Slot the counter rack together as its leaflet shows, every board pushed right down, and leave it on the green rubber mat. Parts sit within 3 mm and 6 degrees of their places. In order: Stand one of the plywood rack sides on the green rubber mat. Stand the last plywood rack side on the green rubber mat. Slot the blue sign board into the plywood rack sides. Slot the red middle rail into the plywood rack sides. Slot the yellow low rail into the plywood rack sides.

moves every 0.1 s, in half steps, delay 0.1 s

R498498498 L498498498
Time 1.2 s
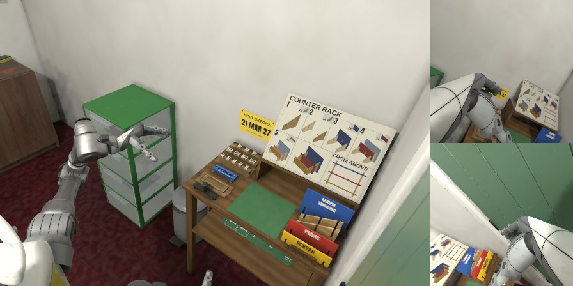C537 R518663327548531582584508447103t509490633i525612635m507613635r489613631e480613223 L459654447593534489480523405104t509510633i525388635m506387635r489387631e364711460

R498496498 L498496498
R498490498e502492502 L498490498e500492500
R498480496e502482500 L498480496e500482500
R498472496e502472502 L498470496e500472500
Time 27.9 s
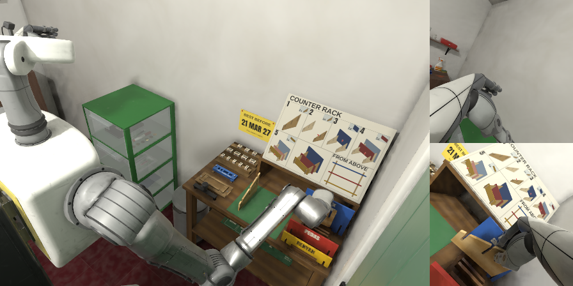C537 R607701421538590520541464584001t517540634i525558635m506558634r489546560e509697353 L360588511574535557552523418104t509510633i525388635m506387635r489387631e282645453

R430482530494460502500t500516494
R450492524496460502500t500516494e520490482
R468502516496460502500t500516494i499492497
R480506514496460502500t500516494
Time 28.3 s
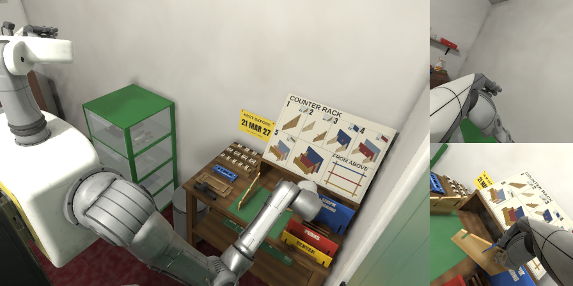C537 R594699427532591526515468594001t517540634i525558635m507558635r489546560e511696347 L360588511574535557552523418104t509510633i525388635m506387635r489387631e282645453

R484506512496460502500t500516494
R484508512494458500500t500516494
R484506512494458500500t500516494
R484506512496460500500t500516494
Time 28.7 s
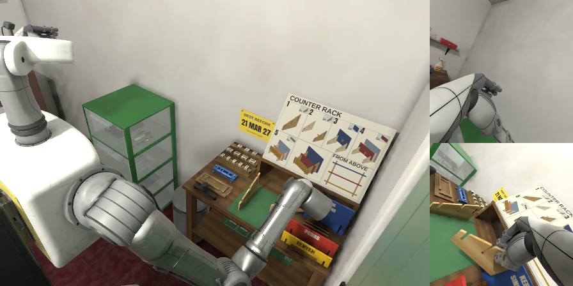C537 R590701430524593530487473595001t517540634i525558635m507558635r489546560e518691344 L360588511574535557552523418104t509510633i525388635m506387635r489387631e282645453

R484508512496460500500t499516494
R484508514494460500500t499516494e532468522
R486506512494462502500t499516494
R486506514494462502500t499516494
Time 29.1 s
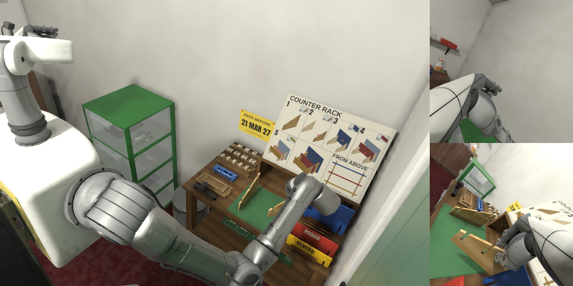C537 R586703434515594531459477588001t517540634i525558635m507558635r489546560e525685345 L360588511574535557552523418104t509510633i525388635m506387635r489387631e282645453

R486508514494460500500t499516494
R486514514494460500500t499516494i498493497
R488520514494462500500t499516494
R492526514494466500500t499516494
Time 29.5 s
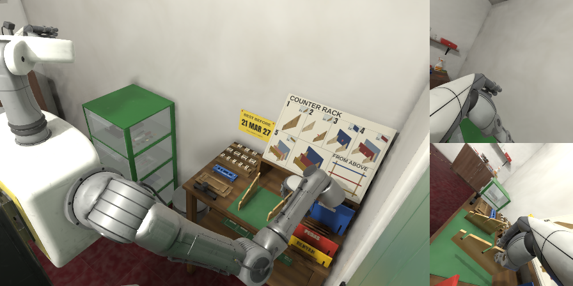C537 R583706437506595530435480574001t517540634i525558635m507558635r489546560e532677351 L360588511574535557552523418104t509510633i525388635m506387635r489387631e282645453

R494528512496470500500t499516494
R496522508498478500500t499516494
R496514502498488500500t499516494
R498506500t499516494
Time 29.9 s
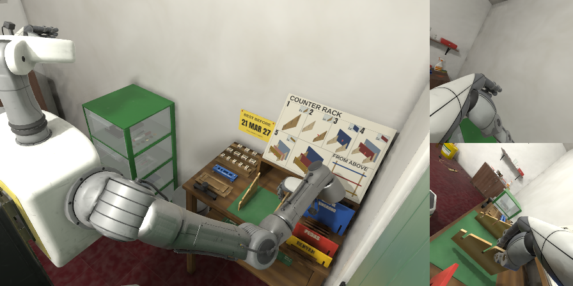C537 R581711440500596529422482560001t517540634i525558635m507558635r489546560e536671359 L360588511574535557552523418104t509510633i525388635m506387635r489387631e282645453

R498502498t499516494
Rt498516494i499493497
Rt498516494
R500498498500500498500t498516494
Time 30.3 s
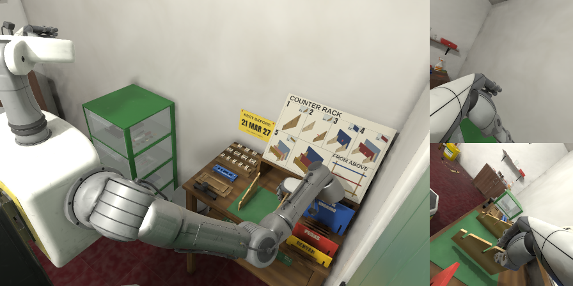C537 R581712440500596528422482559001t517541634i525558635m507558635r489546560e536670360 L360588511574535557552523418104t509510633i525388635m506387635r489387631e282645453

R500502498500498498500t498516494
R500506498500496498500t498516494
R502508500502494498500t498516494
R502510500502494498500t498516494
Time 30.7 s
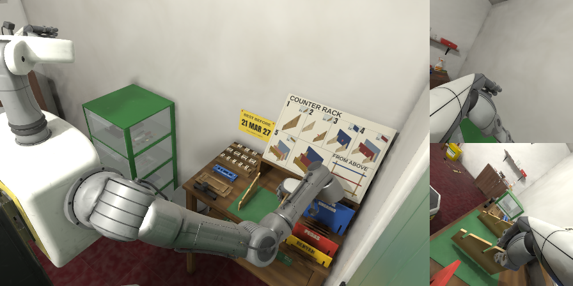C537 R581714440500596528420483558001t517541634i525558635m507558635r489546560e536670361 L360588511574535557552523418104t509510633i525388635m506387635r489387631e282645453

R500510498t498516494
R498508498500498500500t498516494
R498506498t498516494
R500504498t498516494
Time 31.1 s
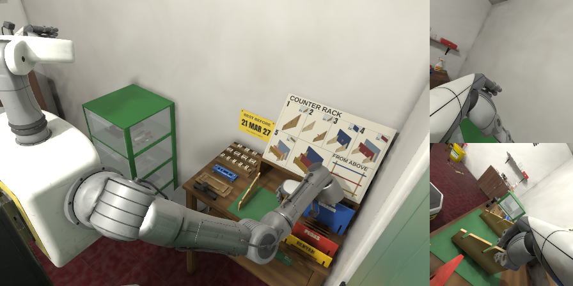C537 R581716440500596529419483555001t517541634i525558635m507558635r489546560e536669362 L360588511574535557552523418104t509510633i525388635m506387635r489387631e282645453

Rt498516494m499495497
Rt498516494
Rt497516494
Rt497515494
Rt498512496i499495498m500496498
R498500498t499504499i500498500m500498500
Rt500499500i500501500m500501500
hold
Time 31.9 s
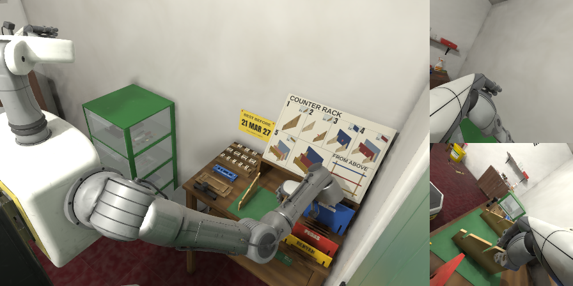C537 R581716440500596529419483556002t517540634i525558635m506559635r489546560e536669363 L360588511574535557552523418104t509510633i525388635m506387635r489387631e282645453

Ri500501500
R500500498t500499500i500501500m500501500
Rt500497500i500503500m500503500
Rt499493500i500507500m500508500r500499503
Ri500507500m500508500r500498506
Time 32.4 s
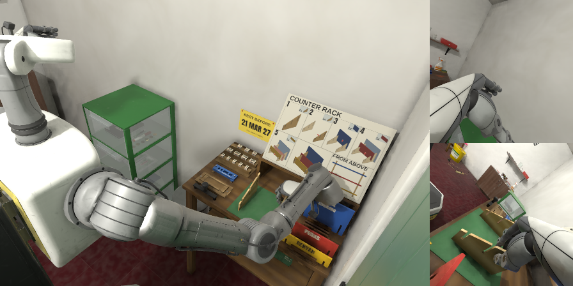C537 R581717440500596529419483556006t516538634i525561635m506561635r489546560e536669363 L360588511574535557552523418104t509510633i525388635m506387635r489387631e282645453

Rt499497500i500505500r500497507
R498496496i500503500r500498507
R498478496
R500458496r500500503
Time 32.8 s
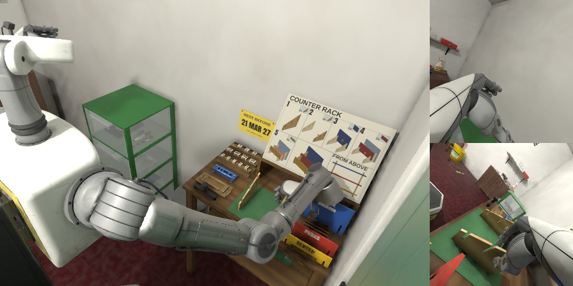C537 R581717440500596529419483556019t516532634i525568635m506569635r489543568e536669363 L360588511574535557552523418104t509510633i525388635m506387635r489387631e282645453

R502444496500506500500
R502438496500514500500
R502438494500524498500
R504440492500532498500
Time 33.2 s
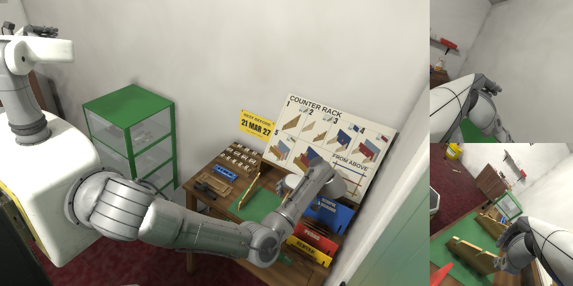C537 R582706440502596528421484560020t516532634i525569635m506569635r489543571e537669359 L360588511574535557552523418104t509510633i525388635m506387635r489387631e282645453

R506442490500536498500r500500501
R508444490500536498500
R512454490500536498500e490516486
R516468490500538498500
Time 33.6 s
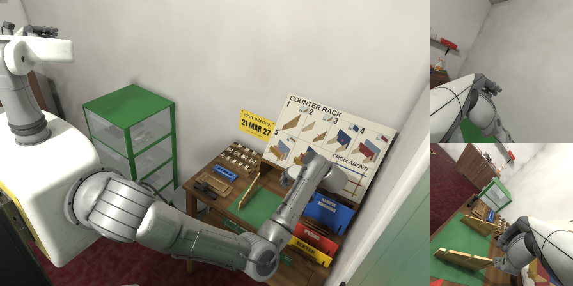C537 R584693438511596526439486578020t516532634i525569635m506569635r489543571e535673352 L360588511574535557552523418104t509510633i525388635m506387635r489387631e282645453

R522482490500538498500
R524494488498536498500
R526498488498536496500
R528498490500538496500
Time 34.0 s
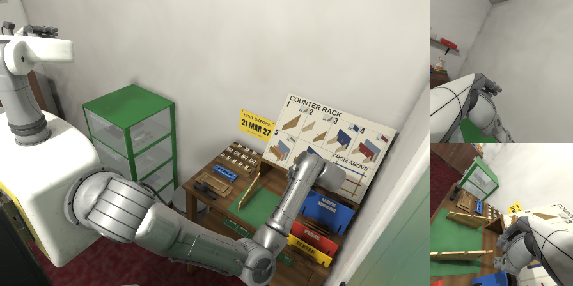C537 R588689436518596521462487592020t516532634i525569635m506569635r489543572e533676350 L360588511574535557552523418104t509510633i525388635m506387635r489387631e282645453

R528500490500538496500
R526500488500536496500
R528500488498536496500
R528500490498536496500
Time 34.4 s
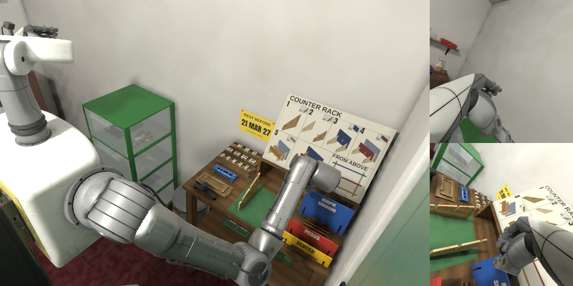C537 R595689434525596514489488599020t516532634i525569635m506569635r489543572e530679349 L360588511574535557552523418104t509510633i525388635m506387635r489387631e282645453

R528500490498536496500e486512520
R530500490498538496500
R536502492498538496500
R542504494498538496500
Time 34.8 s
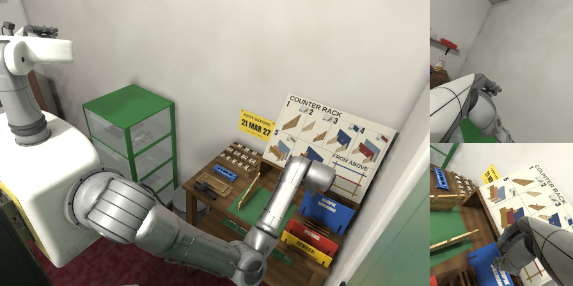C537 R602689431530595505517489598020t516532634i525569635m506569635r489543572e528682352 L360588511574535557552523418104t509510633i525388635m506387635r489387631e282645453

R548504494498538496500
R552506494498536496500
R550506496498534496500
R546506496498532496500
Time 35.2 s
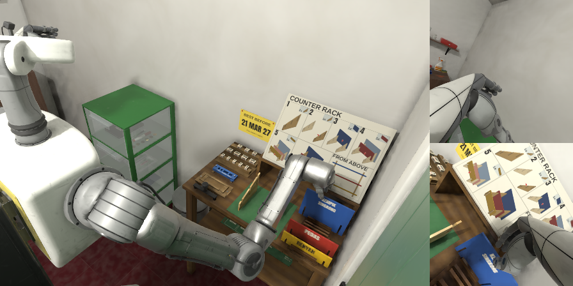C537 R612690430531595496543490590020t516532634i525569635m506569635r489543572e528680358 L360588511574535557552523418104t509510633i525388635m506387635r489387631e282645453

R534504498498524496500
R522504498498516496500
R512500498
R504500498500502498500
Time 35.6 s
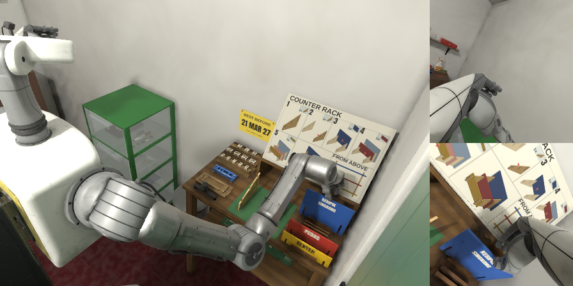C537 R620691430531594489558490580020t516532634i525569635m506569635r489543572e529678363 L360588511574535557552523418104t509510633i525388635m506387635r489387631e282645453

hold
hold
R500524498t500502500i500499500m500499500
R500548498t501505500i500496500m500496500
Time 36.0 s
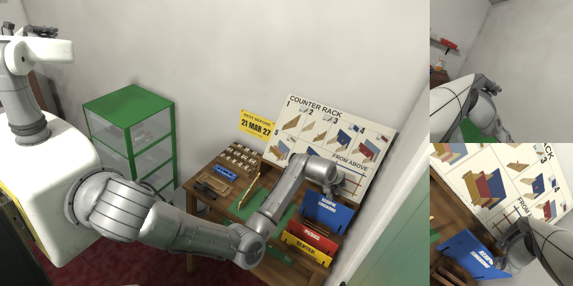C537 R620691430532594489559489580020t516532634i525569635m506569635r489543572e529678364 L360588511574535557552523418104t509510633i525388635m506387635r489387631e282645453

R500550496
R500538496t501504500i500496500m500496500
R498520496t501504500i500496500m500496500
R498506498t501504500i500496500m500496500
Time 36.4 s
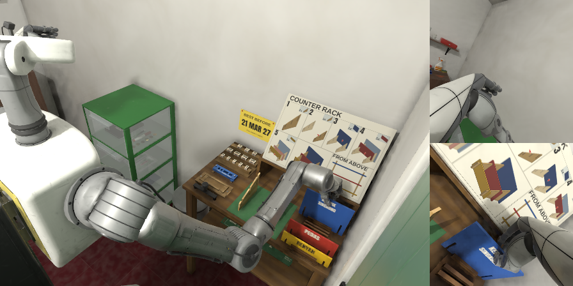C537 R620701430532594489559490580011t516537634i525565635m506565635r489543572e526681363 L360588511574535557552523418104t509510633i525388635m506387635r489387631e282645453

Rt501504500i500495500m500496500
R500498498t501504500i500495500m500496500
Rt500499500i500495500m501500500
Rt500505498i499498499m500498499r500500499
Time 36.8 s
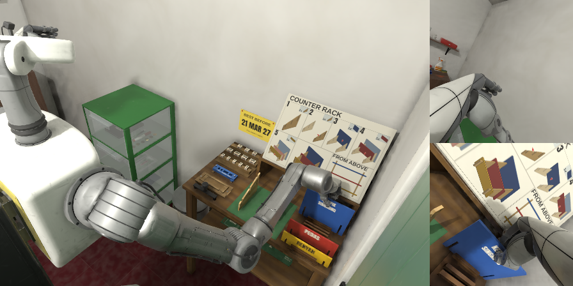C537 R620702430532594489559489580003t517540635i526560636m506561636r489543572e526681363 L360588511574535557552523418104t509510633i525388635m506387635r489387631e282645453

Rt501513495i499496497m500495497r500500497
Rt502521492i498493496m499492496
Rt502520493i498491497m499491496r500500497
Rt502519493i498491497r500500497
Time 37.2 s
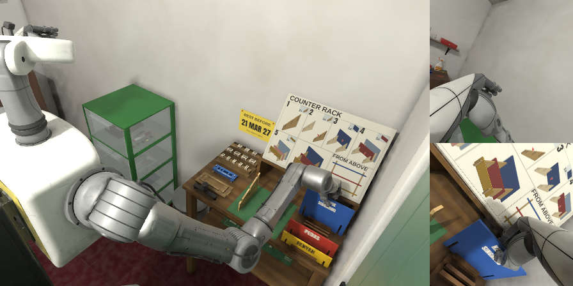C537 R620702430532594489559490580001t517542634i526559635m507560635r489543569e526681363 L360588511574535557552523418104t509510633i525388635m506387635r489387631e282645453

Rt502518493r500500497
Rt501518493r500500497
R500496498t501518493r500501497
R500480498t501518493r500501497
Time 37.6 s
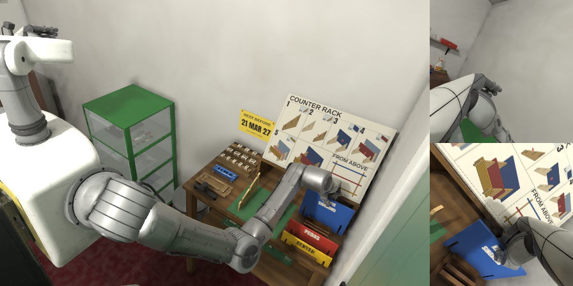C537 R620702430532594489559490580001t517542634i526559635m506560635r489543565e526681363 L360588511574535557552523418104t509510633i525388635m506387635r489387631e282645453

R500460498t501518493r500501497
R498434498t501518493
R496416498t501518493r500501498
R492404502t501518493
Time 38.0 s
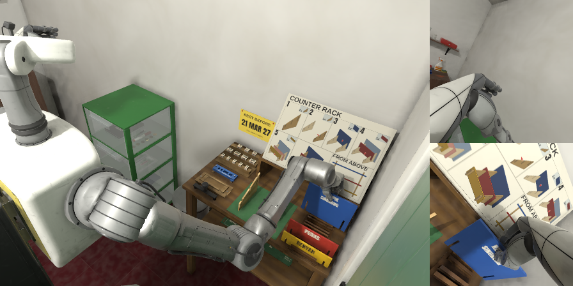C537 R620692430532594489559489580001t517542634i526559635m506559635r489544562e528679363 L360588511574535557552523418104t509510633i525388635m506387635r489387631e282645453

R488402506t501518493r500502499
R474412514t501518493
R456432524t501518493
R434456538t501518493
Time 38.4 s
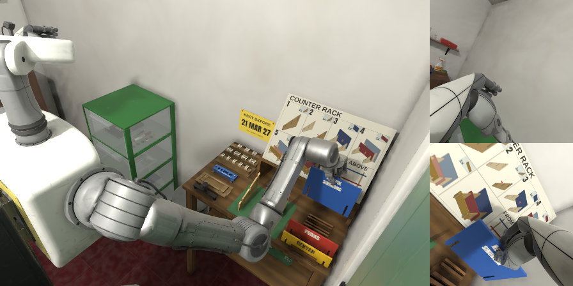C537 R616673432532594489559489580001t517542634i526559635m506559635r489546560e532673366 L360588511574535557552523418104t509510633i525388635m506387635r489387631e282645453

R420478546498500502500t501518493
R412492552t501518493
R410498554t501518493e460518546
R410500552498500502500t501518493
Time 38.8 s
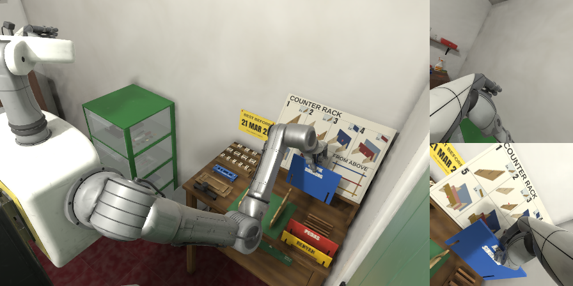C537 R599669443532594488559490580001t517542634i526559635m506559635r489547560e527675373 L360588511574535557552523418104t509510633i525388635m506387635r489387631e282645453

R410500552t500518493
R414504550t500518493
R424506544t500518493
R440510532t500518493
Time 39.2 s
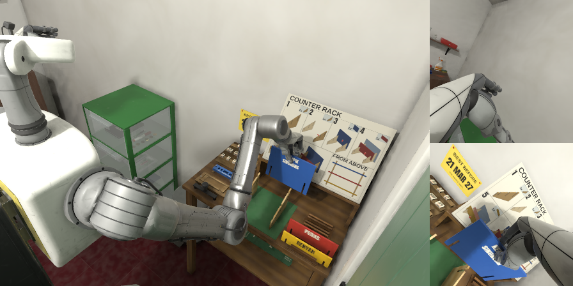C537 R580669454532594488559491580001t517542634i526559635m506559635r489547560e519679382 L360588511574535557552523418104t509510633i525388635m506387635r489387631e282645453

R458514522t500518493
R476514512t500518493
R490510504t500518493
Rt500518493i498490496
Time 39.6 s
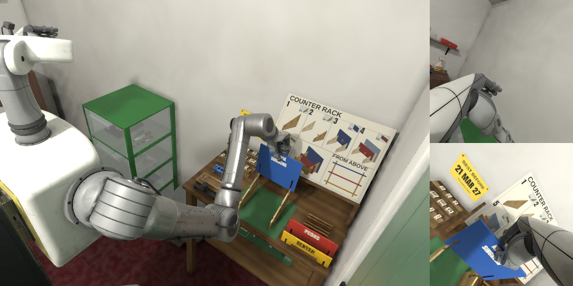C537 R572672459531594487559491580001t517542634i526559635m506559635r489547560e513681385 L360588511574535557552523418104t509510633i525388635m506387635r489387631e282645453

Rt500518493
Rt500518493
Rt500518493
R498498496t500518493
R498502496t500518493
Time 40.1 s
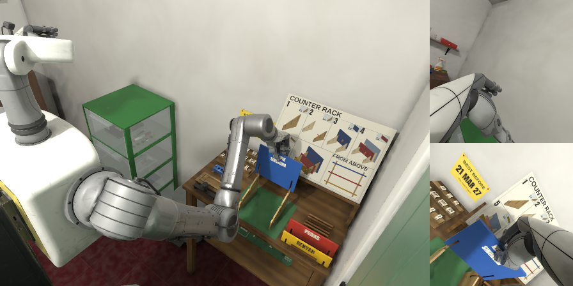C537 R572673459531594487559491580001t517542634i526559635m506559635r489547560e513682385 L360588511574535557552523418104t509510633i525388635m506387635r489387631e282645453

R498506496500498500500t500518493
R500510496500496500500t499518493
R500512494502496498500t499518493
R500514494t499518493
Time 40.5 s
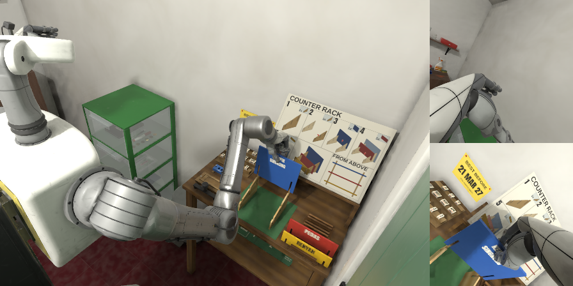C537 R572675459532594488558491581001t517542634i526559635m506559635r489547560e512682384 L360588511574535557552523418104t509510633i525388635m506387635r489387631e282645453

R500516496t499518493
R500520498t499518493
R500528498t499518493
R500534498t499518493
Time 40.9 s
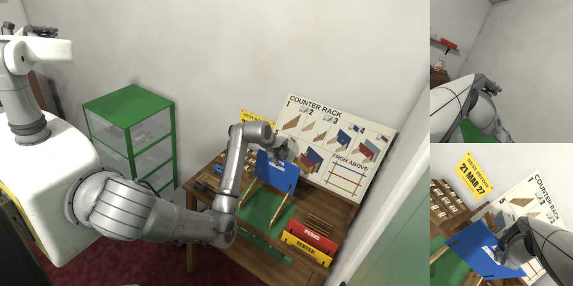C537 R572679459532594489557490581001t517542634i526559635m506559635r489547560e511685382 L360588511574535557552523418104t509510633i525388635m506387635r489387631e282645453

R500536496t499517493
R500532496t499517493
R500526496t499518493
R500514496t499518493
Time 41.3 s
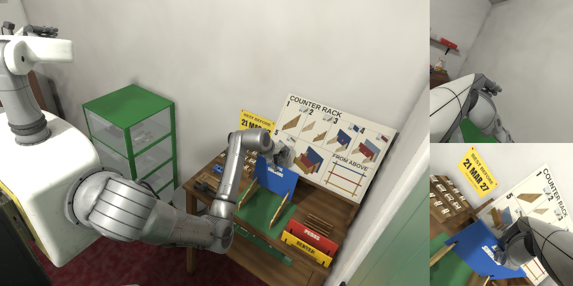C537 R572687458532594489557490581001t517542634i526559635m506559635r489547560e509688379 L360588511574535557552523418104t509510633i525388635m506387635r489387631e282645453

Rt499518493
R500498498t499518493
Rt499518493
Rt499518493
R500498498500498500500t499518493
R502500498t499518493
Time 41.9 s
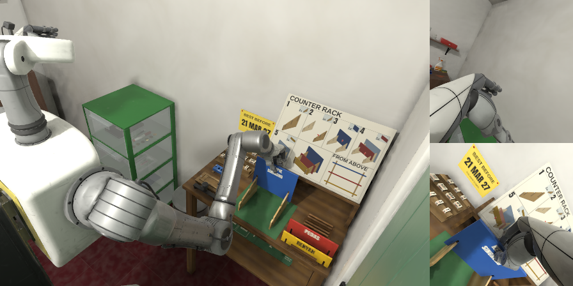C537 R572688459532594489557490581001t517542634i526559635m506559635r489547560e508689378 L360588511574535557552523418104t509510633i525388635m506387635r489387631e282645453

R502504498t499518493
R502506498t499518493
R502508498t498518493
R500508498t498518493
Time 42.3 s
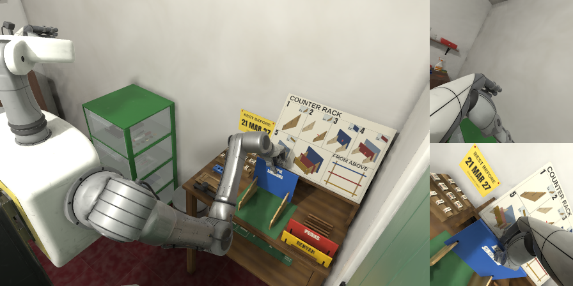C537 R572689459532594489557490582001t517542634i526559635m506559635r489547560e508689378 L360588511574535557552523418104t509510633i525388635m506387635r489387631e282645453

R500508496t498518493
R500508496t498518493
Rt498518493
Rt498518493
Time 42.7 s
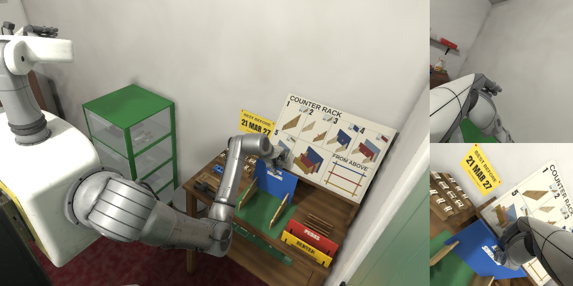C537 R572691459532594489557490582001t517542634i526559635m506559635r489547560e508689377 L360588511574535557552523418104t509510633i525388635m506387635r489387631e282645453

Rt498518493
Rt498518493
Rt498518493
R502504498t498518493
R500512498t498518493
R500522496t498518493
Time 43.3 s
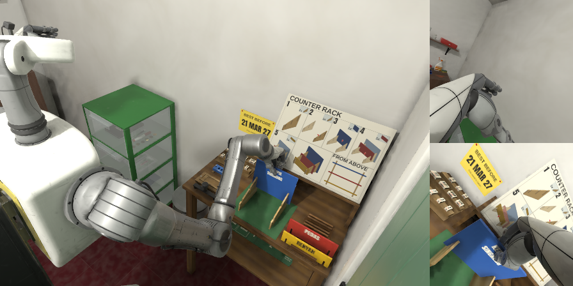C537 R572692459532594489557490582001t517542634i526559635m506559635r489547560e507690377 L360588511574535557552523418104t509510633i525388635m506387635r489387631e282645453

R500528496t498518493
R500530498t498517493
R500530496t498517493
R500528496t498518493
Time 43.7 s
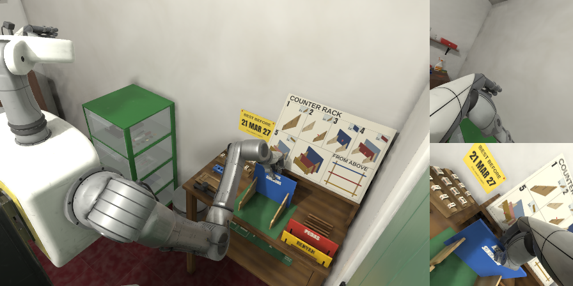C537 R572698459532594489557490582001t517542634i526559635m506559635r489547560e506691376 L360588511574535557552523418104t509510633i525388635m506387635r489387631e282645453

R500522496t498518493
R500514498t498518493
R500508498t497518493
Rt497518493
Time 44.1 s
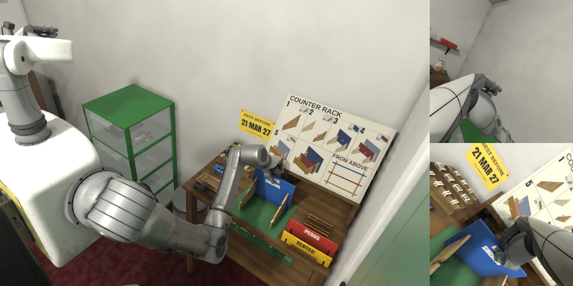C537 R572703459533594489557490582001t517542634i526559635m506559635r489547560e504693374 L360588511574535557552523418104t509510633i525388635m506387635r489387631e282645453

Rt497518493
Rt497518493
Rt497518493
Rt498513495i498493497m500494497
Rt499505499i499498499m500498499
R500500496t500499500i500501500m500501500
hold
Ri500501500m500501500
